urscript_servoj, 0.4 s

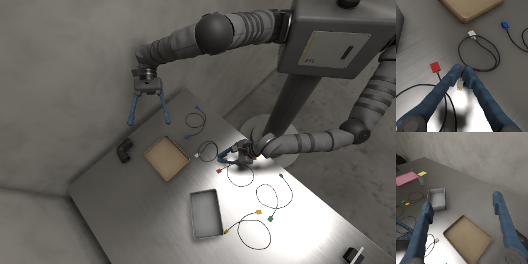R joints 125 18 109 107 -18 -129 87, 481 -606 293, 92 21 -34, 25 -97 8, 124. L joints 54 -10 -72 71 -141 61 -27, 486 -339 18, 12 -71 -69, -99 -16 0, 4. Camera 757 -285 928, -38 -19 -90, -22 97 -11
servoj([2.1901, 0.3161, 1.8959, 1.8647, -0.3212, -2.2525, 1.5116]) # right
rq_move(0) # right
servoj([0.9450, -0.1758, -1.2616, 1.2388, -2.4540, 1.0677, -0.4679]) # left
rq_move(246) # left

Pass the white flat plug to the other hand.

servoj([2.1903, 0.3153, 1.8959, 1.8654, -0.3212, -2.2525, 1.5115]) # right
servoj([0.9556, -0.1601, -1.2963, 1.2977, -2.5600, 1.1080, -0.3019]) # left
rq_move(240) # left
